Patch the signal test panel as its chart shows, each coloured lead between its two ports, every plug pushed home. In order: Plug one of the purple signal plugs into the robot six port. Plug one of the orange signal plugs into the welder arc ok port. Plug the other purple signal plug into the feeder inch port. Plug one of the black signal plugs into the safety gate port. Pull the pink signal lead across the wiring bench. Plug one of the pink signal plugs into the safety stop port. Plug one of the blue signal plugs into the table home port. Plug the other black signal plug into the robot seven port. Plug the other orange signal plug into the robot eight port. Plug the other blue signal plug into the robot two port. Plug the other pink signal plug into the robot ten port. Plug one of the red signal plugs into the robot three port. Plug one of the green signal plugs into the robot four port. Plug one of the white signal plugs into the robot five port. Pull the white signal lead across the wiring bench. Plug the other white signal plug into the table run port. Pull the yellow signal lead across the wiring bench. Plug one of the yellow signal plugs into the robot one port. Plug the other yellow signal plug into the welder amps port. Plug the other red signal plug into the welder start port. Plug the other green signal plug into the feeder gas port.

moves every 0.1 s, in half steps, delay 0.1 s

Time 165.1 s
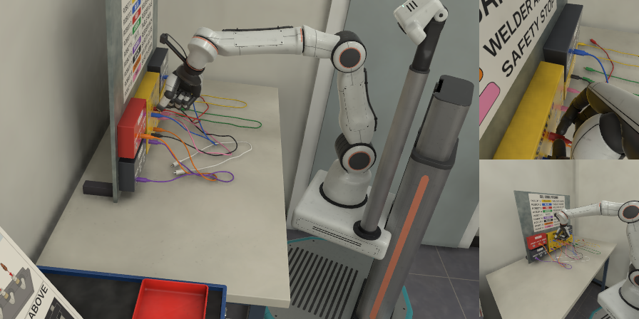C534 R456696605451581467506541591000t523552654i525582657m509564589r485561580l468559573e593629598

R519492503t501495500i499506499m500499506r501497504l501498503
R536480509501500498500i499506499m500499508r500498504l501498504
R548462521503500499500m499500508r500498509l501498508
R548454534506502501500t501499501i500501500m499500508r500500506l500499505
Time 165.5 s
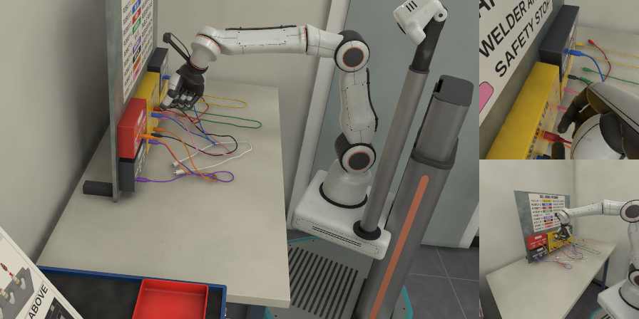C534 R459694606451581467506541591007t523547654i525588657m509563595r486559583l469557575e596628599

R535454560510502498500i500499500m500500503r500500503
R520460581512504497500t501500500m500500503r500500503l501500502
R514474594513504500500m500500503l501500502
R514486598513502500500i500499500r500500503l501500502
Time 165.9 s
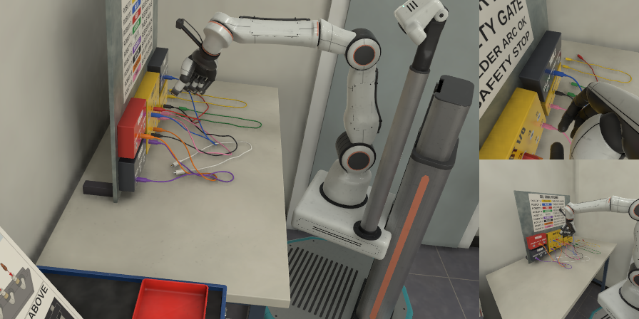C534 R467685618451583473508535593009t524546655i525589657m509563601r486558589l469556581e603626600

R517492602512502499500m500500503r500499502l501500502
R518496600511504501500r500499502
R519500598511504501500l500499502
R521504599512504499500m500500501
